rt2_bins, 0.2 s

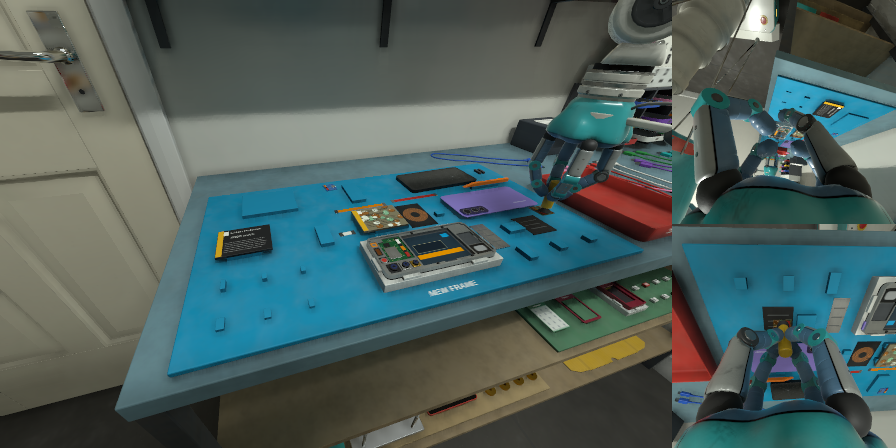R 316 -489 77, -1 6 -100, 82 56 2, 7, tips 0 -10 122, 11 0 123, 0 11 123, -10 0 122. L 356 123 159, -7 -41 -91, 63 68 -36, 6, tips 0 0 123, 19 0 91, 0 -19 91, -19 0 91. Base. Head -27 35. Camera 155 -40 259, 73 -37 -57, -45 -89 0

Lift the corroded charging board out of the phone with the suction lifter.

0 125 95 122 128 128 128 255 128 126 129 131 128 130 127 131 131 125 128 131 128 128 128 128 128 128 243 128 128 128 128 128 128 128 128 128 128 128 128 128 128 128 128 128
